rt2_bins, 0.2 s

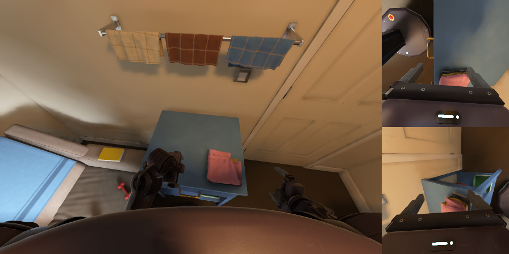R 262 -376 173, 69 -10 -71, -71 12 -70, 110. L 317 47 175, 15 -20 -97, 97 -14 18, 110. Base. Camera 126 -4 764, 60 -1 -80, -2 -100 0

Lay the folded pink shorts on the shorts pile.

0 130 115 132 128 128 128 0 133 143 132 130 142 130 0 128 128 128
